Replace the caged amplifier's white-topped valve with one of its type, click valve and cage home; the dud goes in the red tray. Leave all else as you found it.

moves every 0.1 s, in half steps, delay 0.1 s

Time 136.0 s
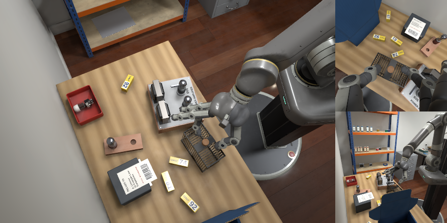C567 R545692307467586460419496558052t500461676i530625656m500537678r470624658e635569367

R500514500t500505500m500495500
R500530502
R500540502m500495500
R500540502t500505500m500495500
R498530500t500505500m500495500
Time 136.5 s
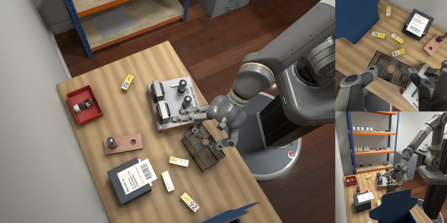C567 R545700307468586460419497558042t500466676i530625657m500531678r470624658e629569365

R500518500m500495500
R502508500t500505500m500495500
Rt500504500m500495500
Rt500504500m500495500
Rt500505500m500495500
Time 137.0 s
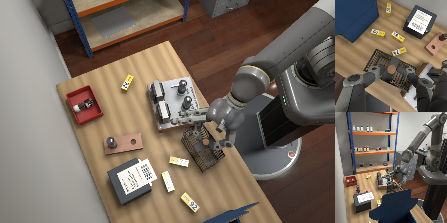C567 R545702307468586460419497558029t500472676i530625657m500524678r470624658e627570365

Rm500495500
Rt500505500m500495500
Rt500505500m500501500
R500500500t500505500m500501500
Rt500505498i500499501m500489496r500501499
Rt500518493i500495504m500468486r500498502
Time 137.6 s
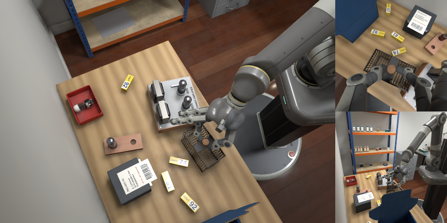C567 R545702307467586460419496558021t500478676i530625657m500522678r470624658e627570365

Rt500529485i500493506m500452472r500494505
Rt500531484i500493506m500451470r500491508
Rt500531483i500492506r500490508
Rt500526487i500492506m500458476r500491506
Rt500521491i500492506m500465482r500492505
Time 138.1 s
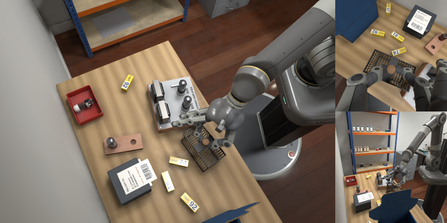C567 R545702307467586460419496558016t500479675i530614665m500519677r470612667e627570364

Rt500515494i500492505m500472488r500492505
Rt500513495i500492505m500475490r500492505
Ri500492505m500475489r500493504
R500496500t500515494i500492505r500496502
R500478500500498500500
